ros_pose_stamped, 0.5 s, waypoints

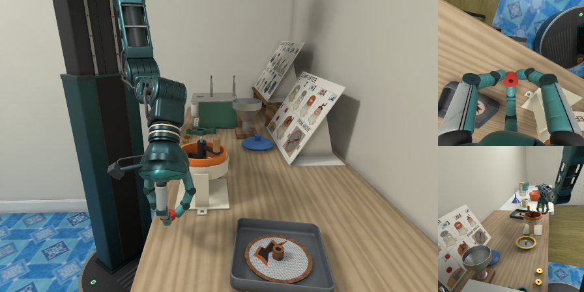R 463 -241 69, 0 0 -100, -58 81 0, 21, tips 0 -19 151, 16 9 151, -16 9 151. Base. Camera 845 -573 412, -56 74 -36, 80 60 0
pose: {position: {x: 0.4631, y: -0.2410, z: 0.0690}, orientation: {x: -0.307, y: 0.952, z: -0.002, w: 0.002}}
gripper: {position: 0.0208}
thumb: {thumb_x: 0.0000, thumb_y: -0.0190, thumb_z: 0.1510}
index: {index_x: 0.0163, index_y: 0.0094, index_z: 0.1513}
middle: {middle_x: -0.0158, middle_y: 0.0091, middle_z: 0.1513}
base: {forward: 0.0000, left: 0.0000, turn_left: 0.000}

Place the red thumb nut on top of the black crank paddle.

pose: {position: {x: 0.4630, y: -0.2410, z: 0.0770}, orientation: {x: -0.307, y: 0.952, z: 0.000, w: 0.000}}
gripper: {position: 0.0062}
thumb: {thumb_x: 0.0000, thumb_y: -0.0006, thumb_z: 0.1410}
index: {index_x: -0.0084, index_y: -0.0049, index_z: 0.1357}
middle: {middle_x: 0.0088, middle_y: -0.0051, middle_z: 0.1357}
base: {forward: -0.0007, left: 0.0000, turn_left: 0.000}
